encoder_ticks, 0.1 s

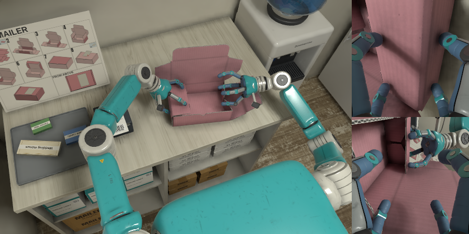R joints 29 39 -7 95 111 -64 -15, 513 -189 969, 25 95 -16, 68 -6 73, 93, tips 0 -53 123, 53 0 123, 0 53 123, -52 0 123. L joints 88 25 -74 53 122 -69 -20, 560 -15 928, -12 -58 -81, -56 71 -43, 93, tips 0 53 123, 53 0 123, 0 -54 123, -54 0 123. Torso joints 391. Base. Camera -70 240 1901, 48 -20 -85, -35 -94 2
2373,2493,1965,3133,3308,1320,1872,93,0,-53,123,53,0,123,0,53,123,-52,0,123,3050,2332,1203,2652,3432,1265,1823,93,0,53,123,53,0,123,0,-54,123,-54,0,123,391,0,0,2048

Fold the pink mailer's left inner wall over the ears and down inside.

2370,2487,1962,3123,3307,1319,1864,97,0,-57,123,53,0,123,0,53,123,-62,0,121,3043,2319,1200,2630,3426,1260,1809,93,0,53,123,52,0,124,0,-53,123,-53,0,124,391,0,0,2048
